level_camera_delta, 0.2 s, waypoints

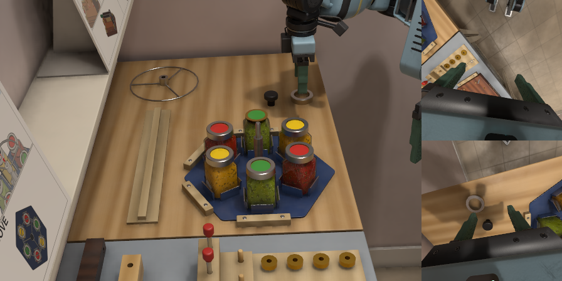R 159 724 1272, 0 100 0, -2 0 -100, 67. L 302 553 694, 0 100 0, 67 0 -74, 110. Base. Camera 805, -4 57 82, 100 6 0

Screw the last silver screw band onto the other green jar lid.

R507519537500469500500 L500500500 B500500500
